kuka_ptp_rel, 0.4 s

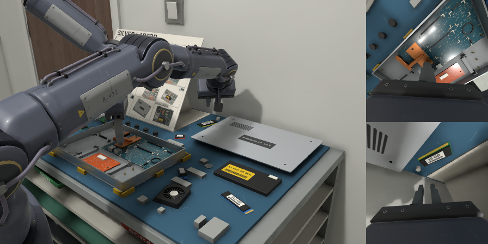R joints -7 81 -17 24 34 46 122, 809 -44 64, 51 49 -71, -70 72 0, 18. L joints -26 49 0 94 -24 49 -2, 461 9 48, 0 0 -100, -71 -70 0, 0. Torso joints 529. Base. Camera -39 -652 431, 70 61 -39, 65 -76 -2

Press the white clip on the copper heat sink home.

R: PTP_REL {A1 -0.11, A2 -0.10, A3 -0.27, A4 0.15, A5 -0.14, A6 -0.06, A7 0.38}
L: PTP_REL {A1 -0.07, A2 -0.52, A3 0.08, A4 0.08, A5 0.08, A6 0.42, A7 -0.07}
L: GRIP(0.1)
